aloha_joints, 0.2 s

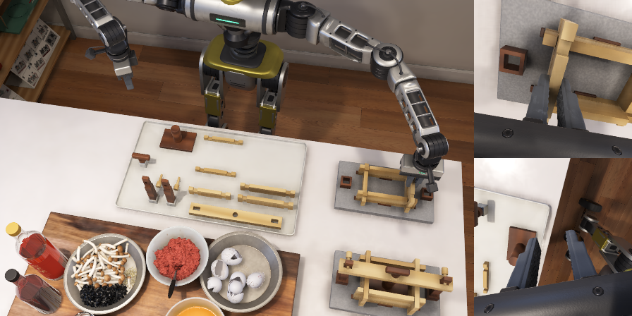R joints 139 62 -124 121 -67 88 -70, 350 -260 223, 0 0 -100, -84 -54 0, 32. L joints 97 72 -107 42 -80 84 -25, 396 664 94, 0 0 -100, 11 -99 0, 11. Torso joints 483. Base. Camera 1197 418 1432, -48 -19 -86, -30 95 -4
[1.689, 1.260, -1.875, 0.737, -1.403, 1.467, -0.430, 0.10, 2.426, 1.082, -2.163, 2.120, -1.161, 1.544, -1.223, 0.29, 0.483, 0.000, 0.000, 0.000]

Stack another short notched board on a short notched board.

[1.660, 1.257, -1.876, 0.735, -1.391, 1.443, -0.431, 0.00, 2.426, 1.082, -2.163, 2.120, -1.161, 1.544, -1.223, 0.29, 0.483, 0.000, 0.000, 0.000]
